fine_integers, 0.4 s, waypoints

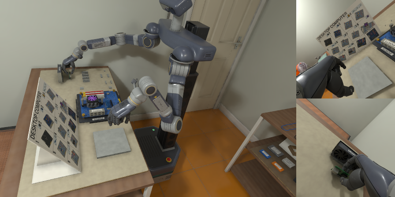R 645 -392 56, 0 0 -100, 100 0 0, 17, tips 15 31 124, 24 62 126, 6 62 125, -10 40 66, -21 39 60. L 434 348 181, 0 0 -100, -100 0 0, 40, tips 15 -9 124, 15 -84 126, 6 -44 74, -10 -40 66, -21 -39 60. Base. Camera 601 965 797, -35 -73 -58, -93 34 14
64505,-39154,5576,22198,22226,-31,1676,1495,3063,12414,2386,6233,12557,616,6245,12522,-972,4011,6632,-2142,3933,5981,43415,34824,18067,-22183,22224,-40,3953,1504,-937,12413,1517,-8428,12555,603,-4352,7442,-988,-4009,6626,-2093,-3929,5972,0,0,0

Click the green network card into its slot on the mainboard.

64462,-39151,5589,22200,22214,-27,648,1495,3563,12414,2386,5633,12557,616,5745,12522,-974,4011,6644,-2107,3942,6015,43410,34819,18068,-22181,22223,-39,3973,1448,-917,12462,1496,-8481,12534,592,-4391,7390,-995,-4012,6555,-2128,-3935,5938,2,1,1
